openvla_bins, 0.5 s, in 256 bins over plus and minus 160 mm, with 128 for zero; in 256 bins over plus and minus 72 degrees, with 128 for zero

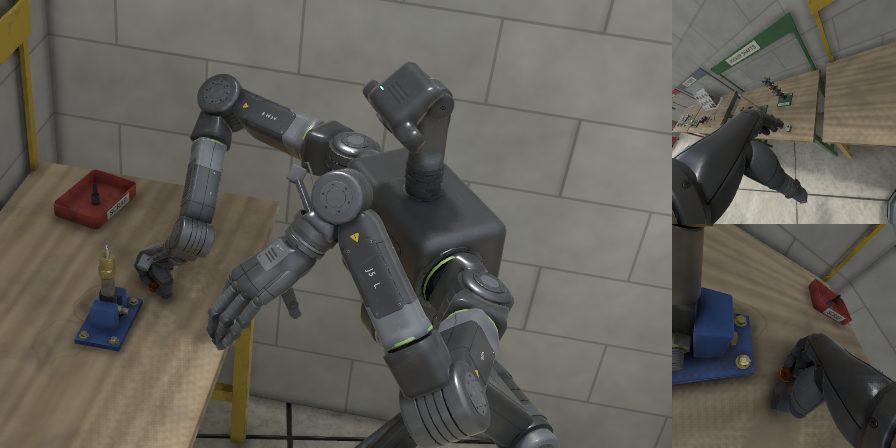R -381 139 2132, -10 81 58, -71 -47 53, 12, tips 17 27 106, 17 65 107, 6 43 74, -10 40 66, -21 39 60. L -110 132 1389, -9 81 58, 90 -19 40, 96, tips 15 12 123, 21 -106 124, 4 -106 125, -13 -107 122, -28 -104 102. Base. Camera 1381, 10 -81 -58

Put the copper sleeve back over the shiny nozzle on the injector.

128 128 128 128 128 128 21 128 130 127 128 126 127 128 127 127 128 128 127 128 128 127 128 128 128 128 128 128 255 128 128 128 128 128 128 128 128 128 128 128 128 128 128 128 128 128 128
